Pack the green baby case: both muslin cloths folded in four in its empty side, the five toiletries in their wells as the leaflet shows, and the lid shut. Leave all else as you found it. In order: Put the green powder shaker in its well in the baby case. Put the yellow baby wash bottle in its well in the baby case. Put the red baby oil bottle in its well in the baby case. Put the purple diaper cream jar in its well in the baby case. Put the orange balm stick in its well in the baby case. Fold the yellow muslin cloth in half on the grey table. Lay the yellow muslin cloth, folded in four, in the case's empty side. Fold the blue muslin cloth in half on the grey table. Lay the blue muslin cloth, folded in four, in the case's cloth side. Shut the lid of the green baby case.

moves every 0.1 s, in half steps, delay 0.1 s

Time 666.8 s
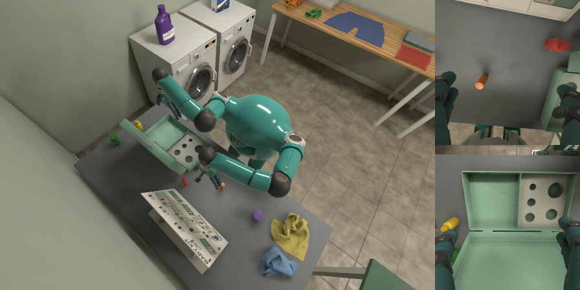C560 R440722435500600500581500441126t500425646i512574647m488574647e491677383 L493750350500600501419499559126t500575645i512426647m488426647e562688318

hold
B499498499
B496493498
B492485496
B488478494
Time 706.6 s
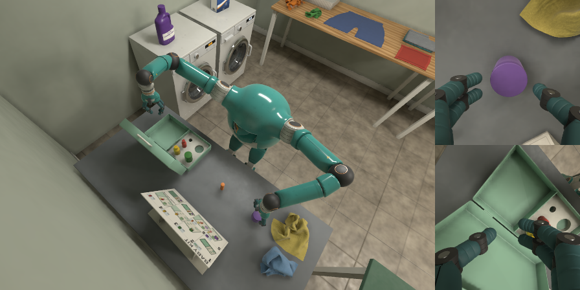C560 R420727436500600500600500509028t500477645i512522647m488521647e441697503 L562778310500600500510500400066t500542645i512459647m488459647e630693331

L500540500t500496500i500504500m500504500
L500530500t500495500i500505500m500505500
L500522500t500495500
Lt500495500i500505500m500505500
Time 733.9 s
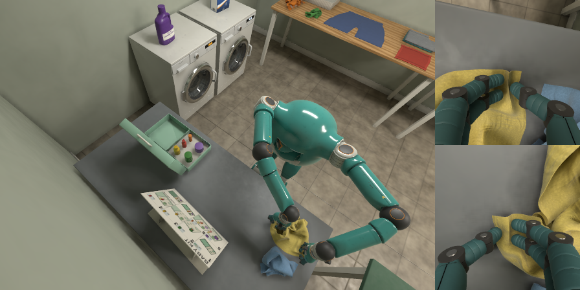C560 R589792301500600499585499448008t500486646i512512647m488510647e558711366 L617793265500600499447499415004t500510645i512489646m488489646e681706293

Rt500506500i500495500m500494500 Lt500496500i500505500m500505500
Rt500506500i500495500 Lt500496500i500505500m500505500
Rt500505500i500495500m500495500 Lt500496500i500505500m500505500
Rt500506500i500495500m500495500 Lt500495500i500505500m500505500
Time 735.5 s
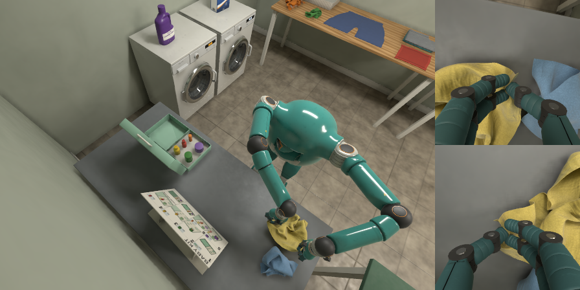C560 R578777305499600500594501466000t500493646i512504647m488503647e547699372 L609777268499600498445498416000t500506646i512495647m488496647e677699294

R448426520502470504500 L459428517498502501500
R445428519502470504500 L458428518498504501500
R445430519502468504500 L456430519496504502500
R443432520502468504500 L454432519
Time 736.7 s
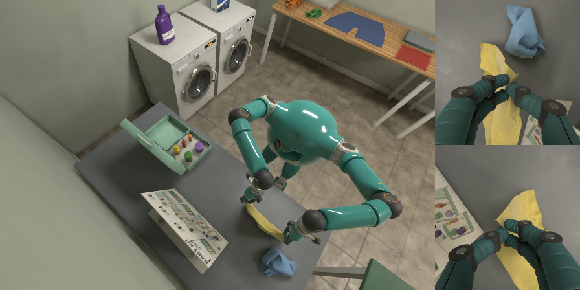C560 R537732319492600495589510544000t500493646i512504647m488503648e525681395 L576732282494599492439490421000t500506646i512495647m488495647e653683300

R423456525498458505500 L441454525496504502500
R425462524498460505500 L443460525
R429466522497462504500 L447466523497502504500
R440474519499466503500 L455474521497504504500
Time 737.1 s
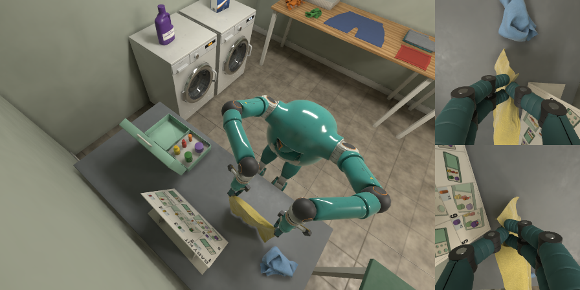C560 R520723325491599491572513568000t500493646i512503647m488503648e518680403 L564723287492599490438488423000t500506646i512495647m488495647e641680305

R454482515499474503500 L466480516
R477490508499486503500 L482490508498502501500
R493496503
hold
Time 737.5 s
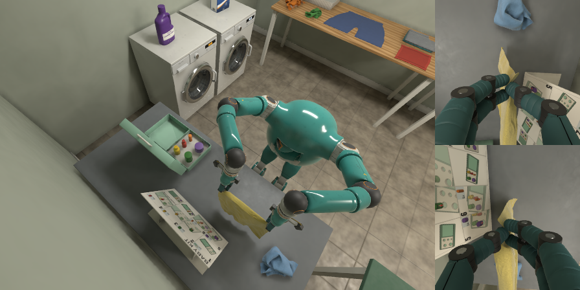C560 R514721327491599489563514576000t500493646i512503647m488503648e516680406 L559721290491599489436486424000t500506646i512495647m488495647e637679307

hold
hold
hold
hold
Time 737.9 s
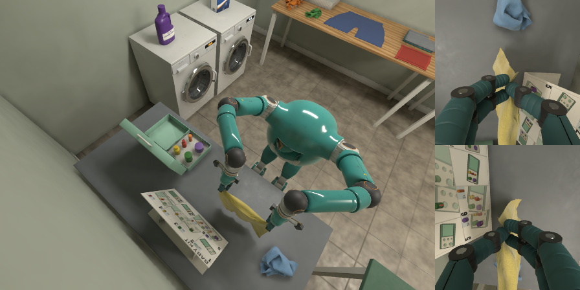C560 R514721327491599489563514576000t500493646i512503647m488503648e516680406 L559721289491599489436486424000t500506646i512495647m488495647e637679307

L500500500
hold
hold
hold
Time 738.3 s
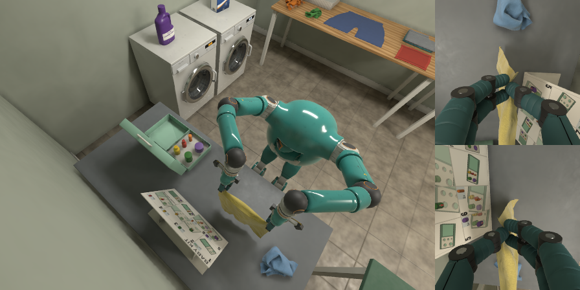C560 R514721327491599489563514576000t500493646i512503647m488503648e516680406 L559721289491599489437486424000t500506646i512495647m488495647e637679307

hold
hold
hold
hold
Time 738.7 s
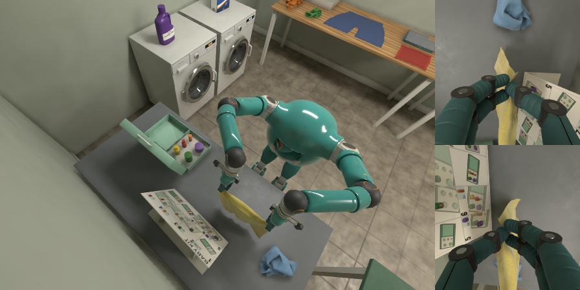C560 R514721327491599489563514576000t500493646i512503647m488503648e516680406 L559721289491599489437486424000t500506646i512495647m488495647e637679307

hold
hold
hold
hold
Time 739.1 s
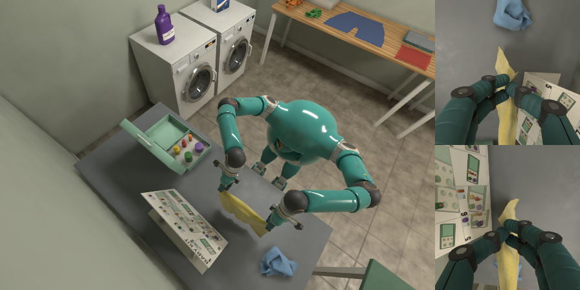C560 R514721327491599489563514576000t500493646i512503647m488503648e516680406 L559721289491599489437486424000t500506646i512495647m488495647e637679307

hold
hold
R509514509501500497500e496496515 L509514509
R519530522e487498524 L518528520502500499500e525498493
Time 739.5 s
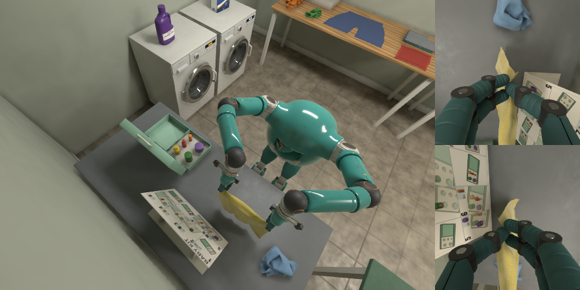C560 R515722328491599489563514576000t500493646i512503647m488503648e516680407 L560722290491599489436486424000t500506646i512495647m488495647e638679307

R527542534502500499500 L530542530504500498500
R533550542504500498500 L535548541503500496500
R539556550505500496500 L540556548505500496500
R543556555506500493500 L544558552505500496500
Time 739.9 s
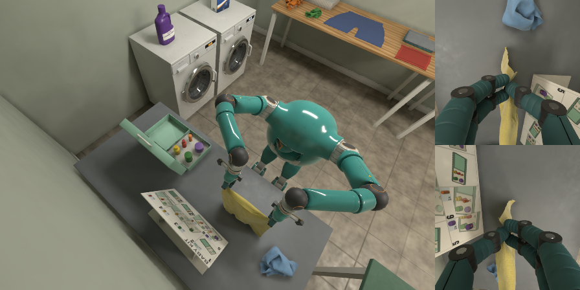C560 R521731335492599491564512576000t500493646i512503647m488503648e511682414 L566730297493599491436488424000t500506646i512495647m488495647e646680304

R547554558507500492500 L549556557506500495500
R550552560508500494500 L552552559508500494500
R552550564508500494500 L553548561510500493500e532504492
R553548566509500491500 L554548563510500493500e528504494
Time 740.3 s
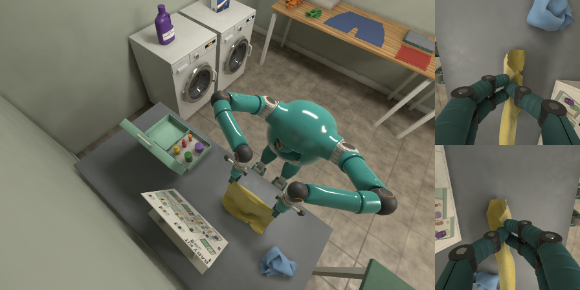C560 R531742347496600496564506577000t500493646i512503647m488503648e507684421 L577742310496600495436494423000t500506646i512495647m488495647e654682301

R555550565509500491500 L554550563509500491500e523506493
R552552564510500493500 L554552563509500491500
R551552562510500493500e492506515 L551552562508500494500
R551552562507500492500 L550554560508500494500
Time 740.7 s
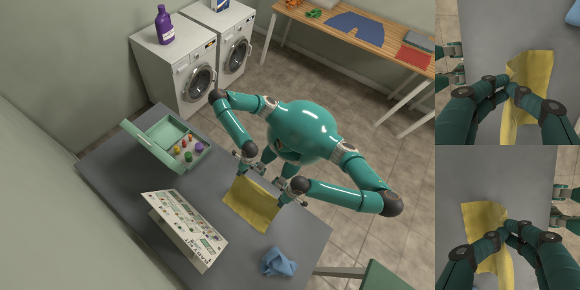C560 R543754362501600502564498577000t500493646i512503647m488503648e504686425 L588753324502600502436503423000t500506646i512495647m488496647e658683300

R550552560506500493500 L550554558506500495500
R546554556505500496500 L546554556505500496500
R540552548 L540552548
R530548537500500500500 L530548537500500500500e494506496
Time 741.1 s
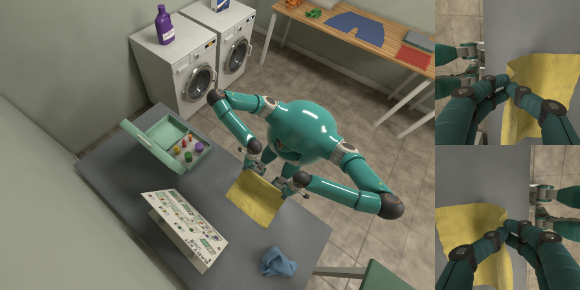C560 R553765374505600506564493577000t500493646i512503647m488503648e503689426 L599765336505600506436508423000t500506646i512495647m488496647e659686298

R515540517495500504500 L512540516495500504500e489500501
R499532498491500509500 L496532497491500509500e492506497
R481524478487500510500 L481522478488500512500e496510495
R470516465485500511500 L473516466486500513500e496506497
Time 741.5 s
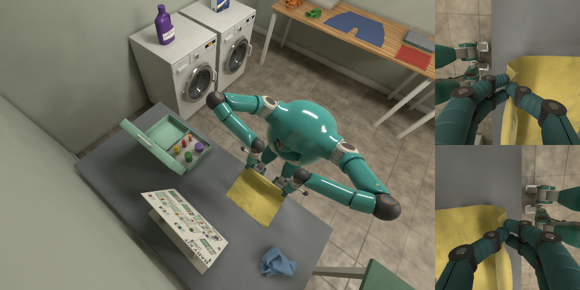C560 R555773377500600501564499577000t500493646i512503647m488503648e502690424 L601773339501600501436501423000t500506646i512495647m488496647e657688298

R470510465487500510500 L470510465487500510500e494500501
R477504471491500509500 L476504472491500509500
R486502484494500505500 L486502484494500505500
R496500495
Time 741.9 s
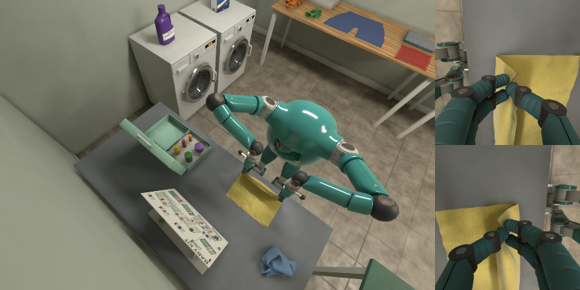C560 R549775369493599492564510576000t500493646i512503647m488503648e502691423 L595775332493599492436490423000t500506646i512495647m488495647e656688298

L500500500
hold
hold
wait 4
R492502488500498500500e503496496 L493502490
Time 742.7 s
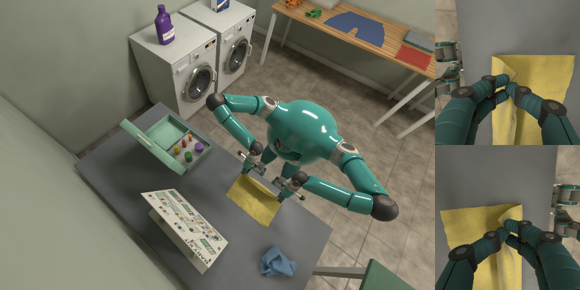C560 R549775369493599492564511576000t500493646i512503647m488503648e502691423 L595775332493599492436490424000t500506646i512495647m488495647e656688298

R482504475498498501500 L485504478498498501500
R473506462498498501500 L478506468
R470508455496498502500 L476508463496498502500
R465508450497496504500 L472510460497496504500
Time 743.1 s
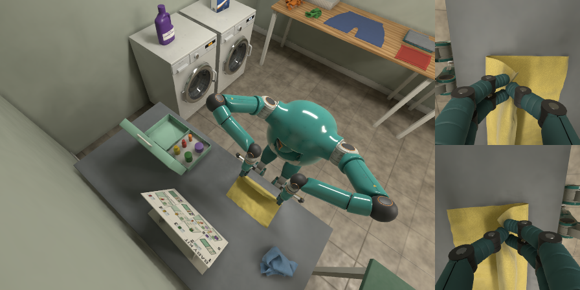C560 R544776362493599490562512577000t500493646i512503647m488503648e502693421 L591776325493599490437488423000t500506646i512495647m488495647e655690297

R465510448 L471514456
R465516448498498501500e504512476 L468518455498498501500
R464522453 L467522458
R469528462 L470526463
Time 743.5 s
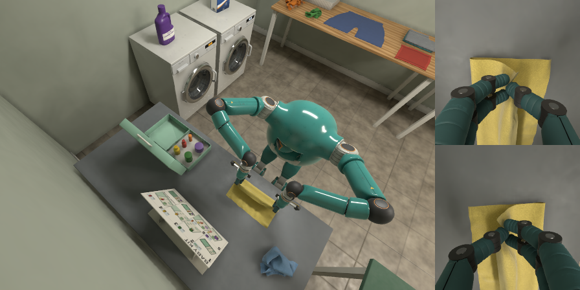C560 R536780351492599489561513578000t500493646i512503647m488503648e503696416 L584780316492599489439487422000t500506646i512495647m488495647e652693296

R475532470500500500500 L477532469502500499500
R484532479503500496500 L485534478505500497500
R491534486508500494500 L492534488508500494500e483518497
R498532496512500492500 L496530497511500490500e481518498
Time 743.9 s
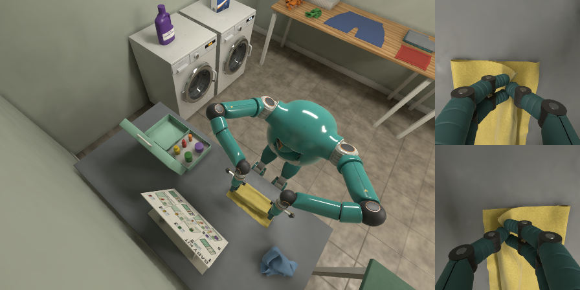C560 R533786346494599492561510578000t500493646i512503647m488503648e503701412 L581786311494599492439490421000t500506646i512495647m488495647e649698295

R501528502513500490500t500513494m500490495 L499528503513500490500e483520497
R504524503511500490500t500505496i500499498m500498497 L502524504512500492500t500496497i500502498m500501498e486518498
R504518503509500491500t500489499i500514500m500514499 L504518503510500493500t500512500i500488500m500487500
R502512504t500478500i500519500m500522500 Lt500523500i500480500m500480500
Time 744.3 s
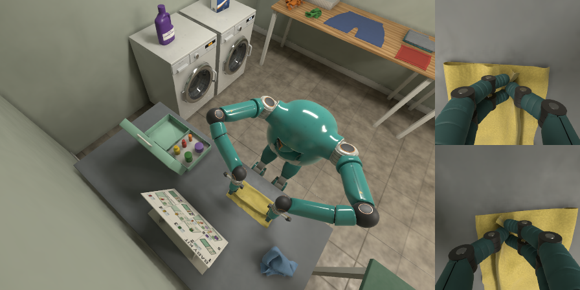C560 R533792347501600501561498579000t500492645i512505646m488505646e503705409 L581792312501600502439502421000t500507645i512493647m488494646e646702294

R497504499502500499500t500476500i500523500m500522500 L501502497t500524500i500478500m500477500
R496500500t500479500i500519500m500518500 Lt500518500
R496502500t500485500i500511500m500509500 L500500496
R496502500t500490500 L499500494t500502500
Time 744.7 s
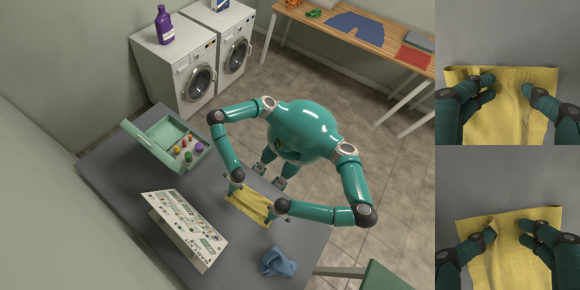C560 R533792347502600502561497579042t500469645i512528646m488528647e503705409 L581793311502600502439503421041t500531645i512473647m488472646e646702294

R495500498i500501500 L499500494m500499500
R495500498t500501500i500498500m500497500 L500500496
R495500498t500509499i500495499m500494499 L500500496t500499500
R495500498t500514498i500492498m500491498 L500500496
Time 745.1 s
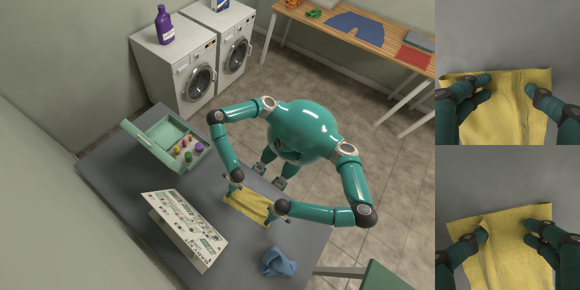C560 R532792346502600502561497579044t500466645i512528646m488526647e503705409 L581793310502600502439503421042t500531645i512471647m488471646e646702294

R495502498t500512498i500492498 L500500496
R496500500t500507499i500494499m500495499 L500500496
R496500500t500502500i500497500 L500500496
Rt500500501i500499501 L498500496
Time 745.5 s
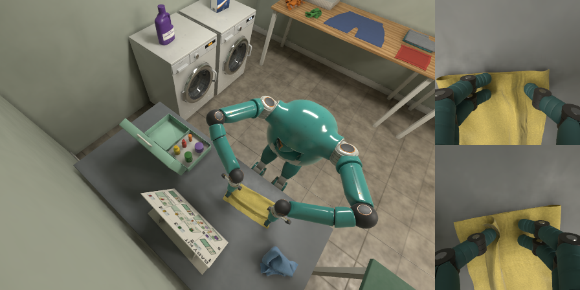C560 R531792346502600502561497579025t500478643i512520645m488520645e503706409 L581793309502600502439503421042t500530645i512471647m488471646e646702294

R497498499t500493502i500508502m500509501 L498498496
R499490498t500492502i500509502m500510502 L499490498
R499478498i500508501 L499478498
R499460498498500501500 L500462500498500501500
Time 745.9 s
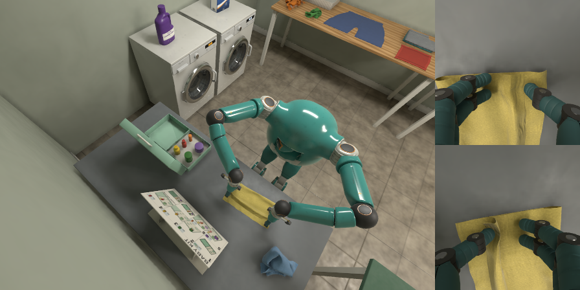C560 R530790346502600502561497579039t500471645i512527647m488527647e503705410 L581790308502600502439503421042t500530645i512471647m488471646e647701294

R502448499498502501500 L500448500498502501500
R505440502497508504500 L496440502498510501500
R510442507499516503500t500498500i500502500m500502500 L495442503498518501500t500502500i500498500m500498500
R518452509498528501500 L490452502499530503500
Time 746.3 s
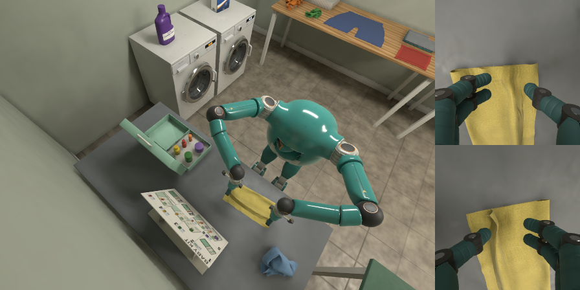C560 R531780346500600500565500576042t500470645i512529647m488529647e503698413 L580780309501600501435501424042t500530645i512471647m488471646e649696295

R526466512500538500500i500502500 L487466500499542503500
R529478515500546500500 L482478500500550500500
R532486516501552502500e511474499 L480486500499558498500e483498506
R534490515502554499500e513476499 L478490501500560500500e482498504
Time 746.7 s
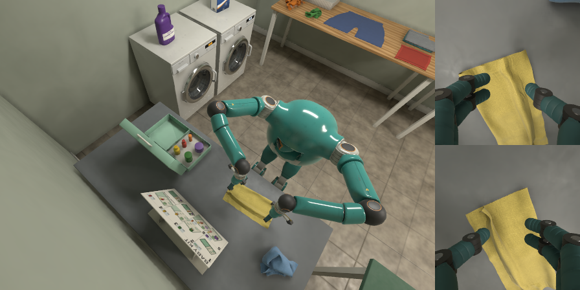C560 R537773350500600500587501549045t500468645i512531647m488530647e505693414 L576773309500600500411500454045t500532645i512470647m488469646e648695296

R534490517502554499500 L480490500500560500500
R534488515500554500500 L478488501500560500500
R534490515500554500500 L479492503500560500500
R535492512500554500500 L478492504500560500500
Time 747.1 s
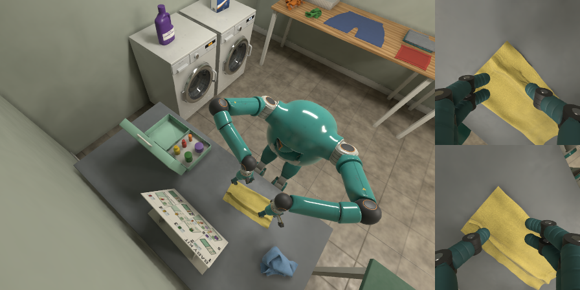C560 R545770353500600499599500511045t500468645i512531647m488530647e507689414 L572771309500600500400500497045t500532645i512469647m488469646e644696296

R539492508500554500500 L472492506502558499500
R547496496500550500500 L464494517502556499500
R555500481498548501500e533482458 L452500529504552498500
R561504465496542500500e543482446 L443506538503546496500
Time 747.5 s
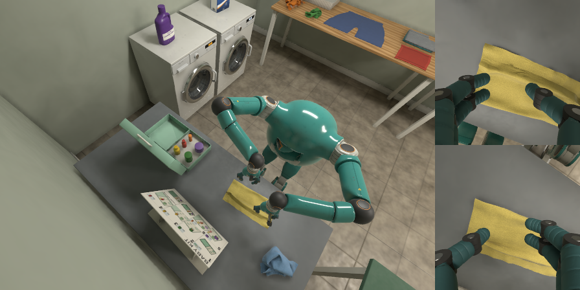C560 R555769352499600499596501474046t500468645i512531647m488530647e512685408 L564770313501600501408500538045t500532645i512469647m488469646e636699298

R563506455496538500500 L439508544503540496500
R556508458496530500500 L445508543504532498500
R543508469496522502500 L456506534504524498500e450506526
R525504482498512501500 L475504518502514499500
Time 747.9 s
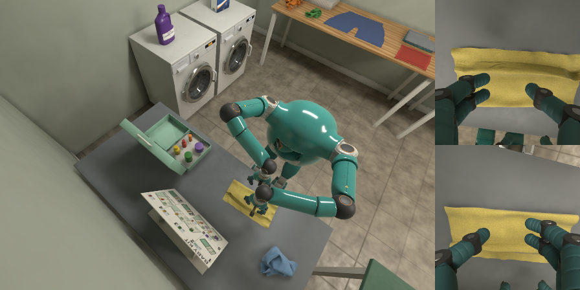C560 R566771344498600496588500452046t500468645i512531647m488530647e521683397 L553771321504600503420501560045t500532645i512469647m488469646e623701304

L490500507
hold
hold
hold
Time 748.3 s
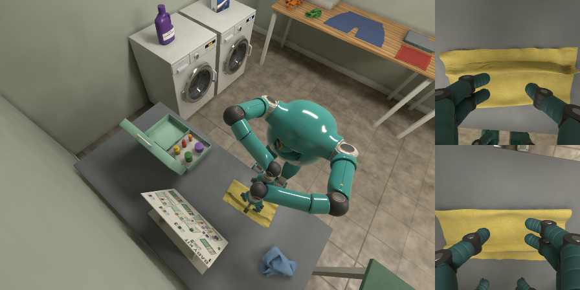C560 R568771343498600496587500451046t500468645i512531647m488530647e522683396 L551771322504600503421501562045t500532645i512469647m488469646e621701304

hold
L502500499
hold
L501500497
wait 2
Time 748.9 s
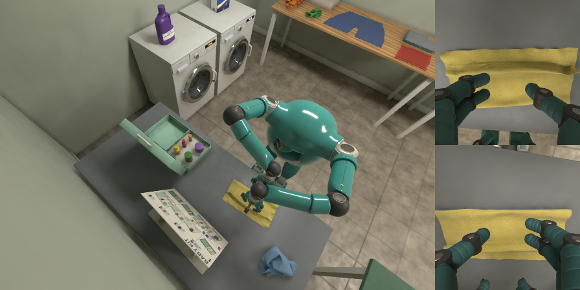C560 R567771343498600496587500451046t500468645i512531647m488530647e522683396 L552771322504600503421501562045t500532645i512469647m488469646e622701304

hold
R496514497498498501500 L499516498500496500500
R491532495498494501500 L499532498502494499500
R488548493498492501500 L498548496502492499500
R487556491498492501500 L497556495502492499500
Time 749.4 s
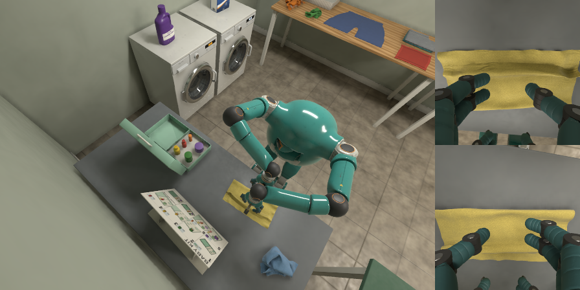C560 R566777342497600495589500454046t500468645i512531647m488530647e521686395 L551777321504600504419501559045t500532645i512469647m488469646e621705304

R490558493498492501500 L499560494502492499500
R491556495498494501500 L500554496500494500500
R494548496500496500500 L499546498500496500500
R497538499500498500500 L499538498
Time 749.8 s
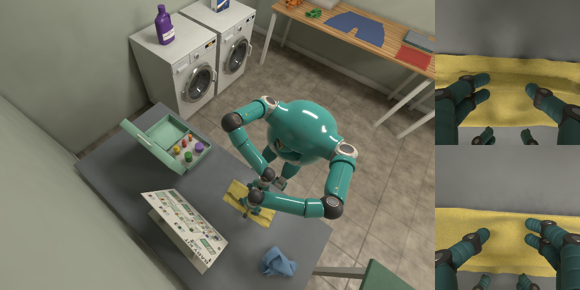C560 R564788341497600494591500458046t500468645i512531647m488530647e521693391 L551788321505600505417501555045t500532645i512469647m488469646e620711303

R500528500 L499530498
R500520500 L500522500
R500512500
L500508500
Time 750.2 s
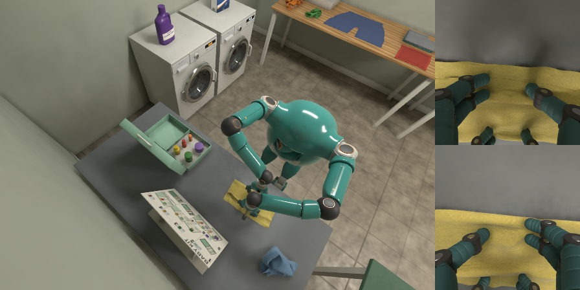C560 R564793340497600493591500459045t500468645i512530646m488530647e521695390 L551793320504600505416501555045t500532645i512469646m488469646e619714303

Ri500502501
hold
R498508501t500504500i500498501m500495500 Lt500496500i500504500m500504500
R498506501t500505500i500496501m500494500 L502506499m500505500
R498504501 L502504499t500496500
Rt500505500i500496501m500494500 Lt500496500i500504500m500505500
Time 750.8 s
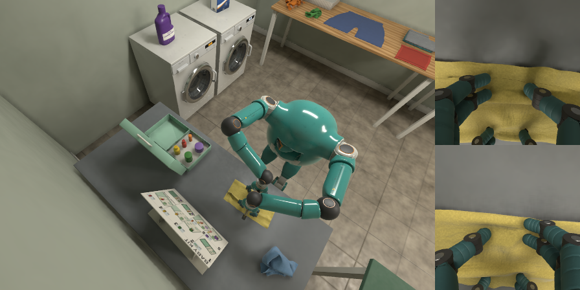C560 R564792340498600493591499459037t500472645i512527646m488525647e521695390 L551793320504600505416501555039t500529645i512472646m488474646e619714303

Rt500505500i500496500m500494499 L500504500t500496500i500504500m500505500
Ri500496500m500494499 Lt500496500i500504500
Rt500505500i500496500m500494499 Lt500496500i500504500m500505500
Rt500505500i500496501m500495500 Lt500496500i500504500m500505500
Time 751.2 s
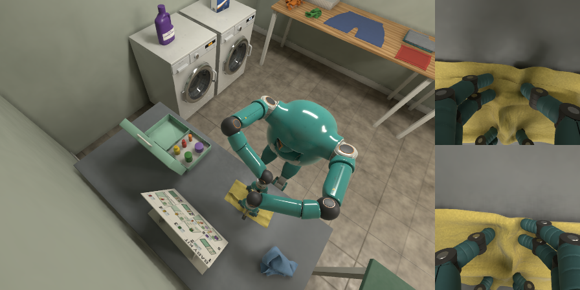C560 R564792340497600493591500459029t500476645i512524646m488520646e521695390 L551793321504600505416501555031t500525645i512475646m488478646e619714303

Lt500496500i500504500
Rt500504500i500497500m500496500 Lt500496500m500505500
Rt500505500i500496500m500496500 Lt500496500i500504500m500505500
Rm500495500 Lt500496500
